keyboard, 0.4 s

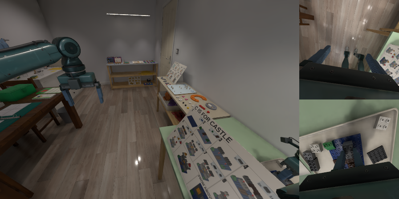R 596 511 208, 0 100 1, 99 0 14, 24. L -273 228 371, 0 100 0, 98 0 19, 110. Base. Camera 573, 0 51 86, 100 0 0

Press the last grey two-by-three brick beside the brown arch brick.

R> r8 x24
